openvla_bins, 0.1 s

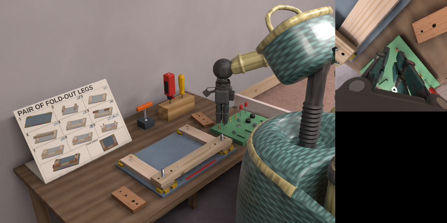R 243 28 1613, 5 89 45, 28 -45 85, 19. Camera 862, -5 -89 -46

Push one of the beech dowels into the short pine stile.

128 128 129 128 128 128 43
